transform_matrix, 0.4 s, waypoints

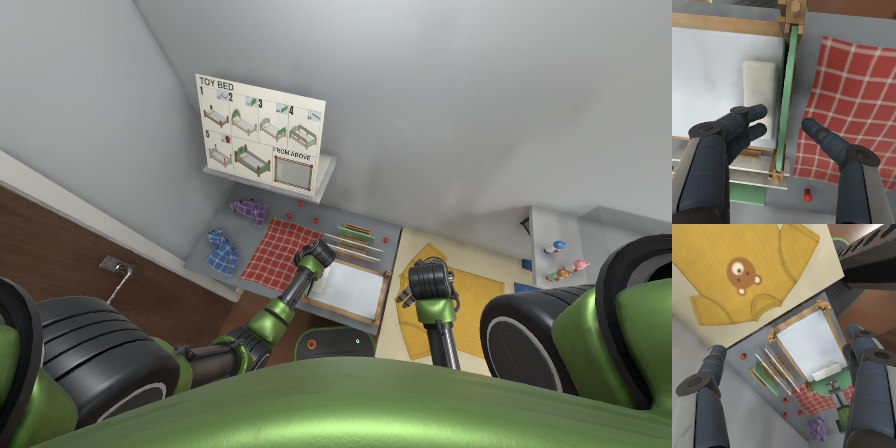R 268 -264 324, 0 1 -100, -67 74 0, 126, tips 0 -75 146, 12 74 147, -12 74 147. L 393 79 116, -4 -6 -100, 36 93 -8, 38, tips 0 28 145, 12 -26 147, -12 -27 147. Base. Camera 96 -4 1066, 47 -3 -88, -6 -100 0
right matrix: -0.739 -0.674 0.001 0.268 -0.674 0.739 0.005 -0.264 -0.004 0.003 -1.000 0.324; gripper: 0.126; thumb: 0.000 -0.075 0.146; index: 0.012 0.074 0.147; middle: -0.012 0.074 0.147
left matrix: -0.931 0.363 -0.042 0.393 0.365 0.929 -0.064 0.079 0.016 -0.075 -0.997 0.116; gripper: 0.038; thumb: 0.000 0.028 0.145; index: 0.012 -0.026 0.147; middle: -0.012 -0.027 0.147
base: 0.000 0.000 0.000

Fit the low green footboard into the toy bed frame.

right matrix: -0.727 -0.686 0.000 0.277 -0.686 0.727 -0.003 -0.260 0.002 -0.002 -1.000 0.318; gripper: 0.111; thumb: 0.000 -0.063 0.146; index: 0.012 0.062 0.147; middle: -0.012 0.062 0.147
left matrix: -0.931 0.363 -0.042 0.394 0.365 0.929 -0.055 0.080 0.019 -0.067 -0.998 0.126; gripper: 0.042; thumb: 0.000 0.030 0.145; index: 0.012 -0.029 0.147; middle: -0.012 -0.029 0.147
